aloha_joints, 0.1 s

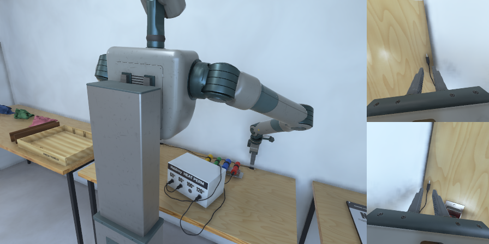R joints 65 42 -100 79 -120 48 -41, 696 -321 72, 30 1 -95, -95 -4 -30, 30. L joints 66 47 -101 82 -119 47 -41, 678 370 80, 30 -1 -95, 95 -1 30, 28. Torso joints 924. Base. Camera -581 -436 739, 84 42 -33, 46 -89 5
[1.148, 0.824, -1.760, 1.429, -2.084, 0.816, -0.723, 0.22, 1.136, 0.725, -1.740, 1.374, -2.095, 0.845, -0.719, 0.24, 0.924, 0.000, 0.000, 0.000]

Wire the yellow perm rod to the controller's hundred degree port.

[1.117, 0.793, -1.757, 1.317, -2.053, 0.766, -0.772, 0.22, 1.114, 0.698, -1.739, 1.326, -2.114, 0.831, -0.689, 0.24, 0.924, 0.000, 0.000, 0.000]
